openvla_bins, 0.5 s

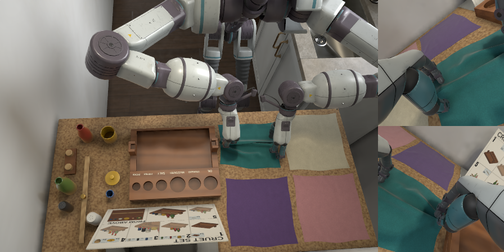R 166 52 1246, -2 40 92, 2 92 -40, 0, tips 20 52 151, 31 63 154, 6 61 153. L 362 71 1288, -3 41 91, -2 -91 41, 53, tips 21 -26 153, 30 -89 154, 6 -112 154. Base. Camera 1214, 3 -41 -91

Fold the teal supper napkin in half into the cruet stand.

128 128 128 128 128 128 0 128 130 128 128 127 128 128 127 128 128 128 127 128 128 128 0 130 101 120 128 147 123 127 141 127 128 128 128
